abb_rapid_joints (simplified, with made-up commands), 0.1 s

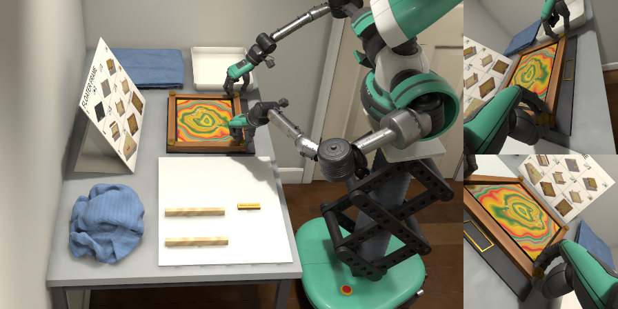R joints 82 87 -97 110 68 -34 22, 480 -377 46, 0 0 -100, 98 20 0, 16, tips 16 31 124, 25 60 125, 6 64 125, -10 42 56, -22 41 51. L joints 78 23 -88 93 61 -49 20, 497 -83 48, -1 0 -100, -57 82 0, 17, tips 15 -30 124, 24 -62 125, 6 -62 125, -10 -42 56, -22 -41 51. Torso joints 235. Base. Camera 820 1509 1300, -14 -76 -63, -99 12 7
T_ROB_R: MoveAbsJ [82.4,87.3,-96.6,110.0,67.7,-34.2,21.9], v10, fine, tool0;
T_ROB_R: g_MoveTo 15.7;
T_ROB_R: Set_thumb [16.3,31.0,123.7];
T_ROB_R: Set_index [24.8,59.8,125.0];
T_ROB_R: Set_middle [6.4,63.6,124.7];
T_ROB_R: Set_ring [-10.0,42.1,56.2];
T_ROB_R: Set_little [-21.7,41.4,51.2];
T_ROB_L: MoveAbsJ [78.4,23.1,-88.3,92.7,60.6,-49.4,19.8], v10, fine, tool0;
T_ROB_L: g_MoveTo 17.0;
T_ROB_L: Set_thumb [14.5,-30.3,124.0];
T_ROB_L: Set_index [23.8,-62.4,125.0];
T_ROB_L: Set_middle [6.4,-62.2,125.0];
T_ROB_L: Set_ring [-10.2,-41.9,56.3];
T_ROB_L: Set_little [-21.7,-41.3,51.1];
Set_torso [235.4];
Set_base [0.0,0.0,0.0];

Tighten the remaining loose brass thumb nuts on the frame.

T_ROB_R: MoveAbsJ [82.3,86.9,-96.0,106.9,80.5,-32.9,3.4], v150, fine, tool0;
T_ROB_R: g_MoveTo 1.5;
T_ROB_R: Set_thumb [18.3,37.0,122.6];
T_ROB_R: Set_index [23.8,56.8,124.0];
T_ROB_R: Set_middle [6.4,60.6,123.7];
T_ROB_R: Set_ring [-10.0,43.1,56.2];
T_ROB_R: Set_little [-21.0,40.5,51.9];
T_ROB_L: MoveAbsJ [78.4,23.1,-88.3,92.6,60.5,-49.4,19.9], v10, fine, tool0;
T_ROB_L: g_MoveTo 3.0;
T_ROB_L: Set_thumb [15.5,-36.3,122.0];
T_ROB_L: Set_index [22.8,-59.4,124.0];
T_ROB_L: Set_middle [6.4,-59.2,124.0];
T_ROB_L: Set_ring [-10.2,-40.9,56.4];
T_ROB_L: Set_little [-21.7,-41.3,52.1];
Set_base [0.0,-0.1,0.0];
